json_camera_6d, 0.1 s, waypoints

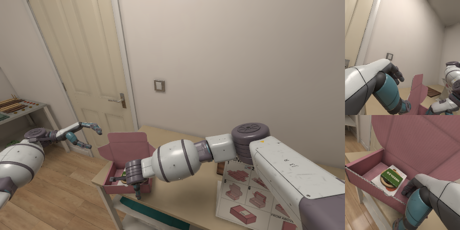R -170 386 740, -1 92 39, -3 -39 92, 80, tips 21 6 154, 29 106 154, 6 108 154. L -423 128 738, 86 50 12, -44 83 -35, 62, tips 21 -17 154, 30 -99 155, 6 -99 155. Base. Camera 1543, 0 -86 -52
{"right": {"position": [-0.170, 0.386, 0.740], "rotation": [-0.999, 0.005, -0.033, -0.033, -0.387, 0.922], "gripper": 0.080, "thumb": [0.021, 0.006, 0.154], "index": [0.029, 0.106, 0.154], "middle": [0.006, 0.108, 0.154]}, "left": {"position": [-0.423, 0.128, 0.738], "rotation": [0.279, -0.249, -0.928, -0.435, 0.828, -0.353], "gripper": 0.062, "thumb": [0.021, -0.017, 0.154], "index": [0.030, -0.099, 0.155], "middle": [0.006, -0.099, 0.155]}, "base": [0.000, 0.000, 0.000]}

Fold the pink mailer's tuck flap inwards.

{"right": {"position": [-0.169, 0.397, 0.744], "rotation": [-0.999, 0.021, -0.030, -0.035, -0.333, 0.942], "gripper": 0.088, "thumb": [0.021, 0.006, 0.154], "index": [0.031, 0.116, 0.155], "middle": [0.007, 0.113, 0.156]}, "left": {"position": [-0.351, 0.129, 0.743], "rotation": [0.282, -0.069, -0.957, -0.439, 0.878, -0.192], "gripper": 0.063, "thumb": [0.022, -0.016, 0.153], "index": [0.030, -0.100, 0.155], "middle": [0.006, -0.100, 0.155]}, "base": [0.000, 0.000, 0.000]}
